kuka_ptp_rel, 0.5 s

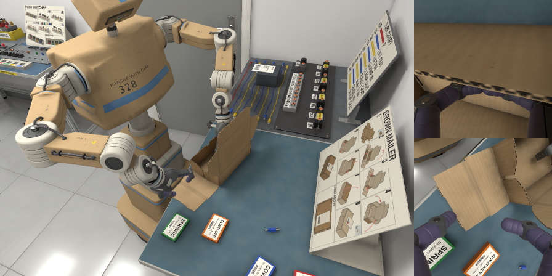R joints 96 41 -98 77 -62 27 71, 482 -225 941, 6 53 -85, 47 74 49, 55, tips 0 -42 143, 0 29 131. L joints 89 10 -106 79 -49 -7 65, 487 25 856, 27 -34 -90, 9 94 -33, 0, tips 0 7 127, 0 -6 129. Torso joints 492. Base. Camera 895 -563 1643, -47 55 -69, 81 59 -8

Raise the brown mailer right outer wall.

R: PTP_REL {A1 2.50, A2 -0.26, A3 -3.04, A4 7.74, A5 0.62, A6 -10.49, A7 -8.53}
R: GRIP(30.6)
R: SET_thumb({thumb_x 0.0, thumb_y 14.2, thumb_z -9.9})
R: SET_index({index_x 0.0, index_y -4.6, index_z 0.3})
